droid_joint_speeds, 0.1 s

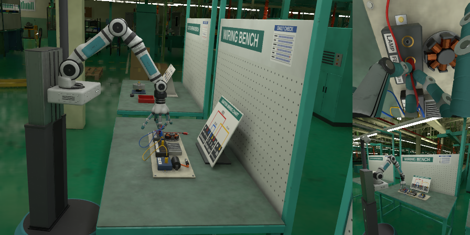R joints -11 40 107 -7 30 64, 576 84 902, 5 -5 -100, 68 -73 7, 7, tips 0 -12 145, 106 -34 135, 7 9 145, -7 9 145, -104 -34 137. Torso joints 763. Base. Camera 835 -1892 1531, -8 96 -27, 99 10 6

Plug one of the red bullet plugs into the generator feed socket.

[0.00, -0.11, 0.03, 0.02, 0.08, -0.02, 0.87, 0.000, 0.000, 0.000, 0.000, 0.000, 0.000, 0.000, 0.000, 0.000, 0.000, 0.000, 0.000, 0.000, 0.000, 0.000, 0.001, 0.000, 0.000, 0.00]
